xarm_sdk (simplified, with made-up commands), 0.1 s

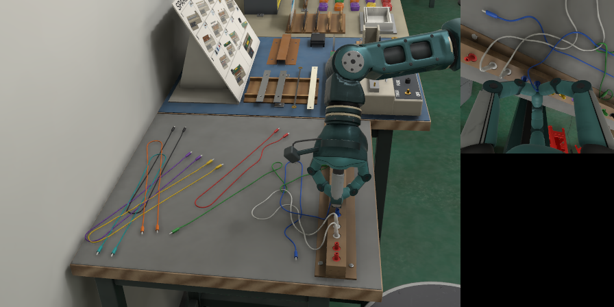R 320 149 43, 0 0 -100, -8 -100 0, 1, tips 0 -10 136, 10 6 136, -4 2 136. Base. Camera 349 978 677, 16 -83 -54, -99 -16 -6
arm.set_servo_cartesian([320.0, 148.6, 43.4, 179.8, 0.1, -4.8])
arm.set_gripper_position(5)
arm.move_thumb(0.0, -10.4, 136.1)
arm.move_index(10.0, 5.7, 136.1)
arm.move_middle(-3.9, 2.2, 136.4)
base.move(0.0, 0.0, 0.0)

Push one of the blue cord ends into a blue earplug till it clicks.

arm.set_servo_cartesian([320.2, 148.7, 42.8, 179.9, 0.1, -4.8])
arm.set_gripper_position(0)
arm.move_thumb(0.0, 1.0, 128.2)
arm.move_index(-4.9, -2.6, 123.7)
arm.move_middle(8.6, -5.2, 123.1)
base.move(0.1, 0.0, 0.0)
